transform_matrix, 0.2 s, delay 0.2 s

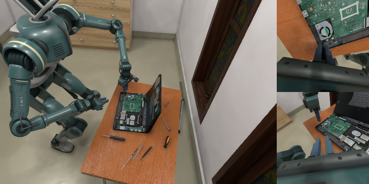R 352 -38 131, 42 77 -47, 88 -48 0, 14. L 438 152 72, -1 1 -100, -46 -89 0, 9. Base. Camera 685 -828 1069, -11 70 -71, 98 20 5
right matrix: 0.230 0.876 0.423 0.352 0.414 -0.482 0.772 -0.038 0.881 -0.002 -0.474 0.131; gripper: 0.014
left matrix: 0.886 -0.464 -0.009 0.438 -0.464 -0.886 0.010 0.152 -0.012 -0.005 -1.000 0.072; gripper: 0.009
base: 0.000 0.000 0.000

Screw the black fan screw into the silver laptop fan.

right matrix: 0.230 0.876 0.424 0.352 0.414 -0.482 0.772 -0.038 0.881 -0.002 -0.474 0.131
left matrix: 0.878 0.479 -0.007 0.439 0.479 -0.878 0.012 0.150 -0.001 -0.014 -1.000 0.072; gripper: 0.000
